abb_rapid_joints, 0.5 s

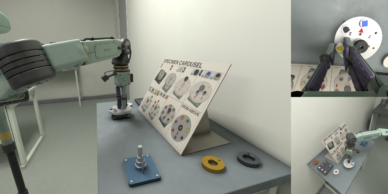R joints 65 107 -77 114 111 -95 45, 651 -35 74, 0 0 -100, -12 99 0, 16. Torso joints 569. Base. Camera 548 -728 308, 28 92 -28, 96 -29 -1
MoveAbsJ [64.9,106.6,-77.0,113.7,110.7,-94.6,44.5], vmax, fine, tool0;
g_MoveTo 15.7;
Set_torso [568.7];
Set_base [0.0,0.0,0.0];

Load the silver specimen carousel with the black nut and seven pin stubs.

MoveAbsJ [64.9,106.2,-77.4,114.0,110.1,-94.3,44.6], vmax, fine, tool0;
g_MoveTo 9.9;
